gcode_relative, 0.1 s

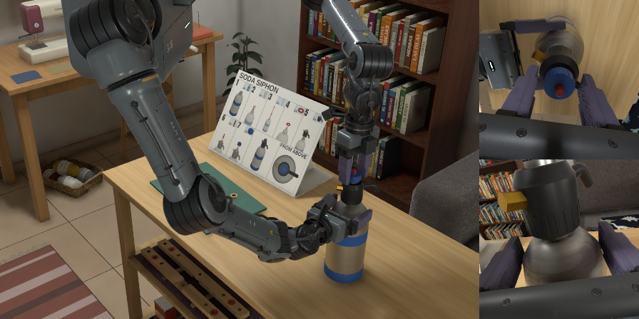R 482 80 983, 52 85 -7, 85 -52 0, 90. L 481 80 1081, 0 0 -100, 70 71 0, 50. Base. Camera 438 -1180 1847, -16 85 -51, 98 18 0

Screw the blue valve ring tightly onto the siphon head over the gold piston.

T1 G91 G1 X0.0 Y0.0 Z0.0 A0.0 B0.0 C0.0 S80.9
T2 G91 G1 X0.0 Y0.0 Z0.0 A0.0 B0.0 C0.0 S29.3
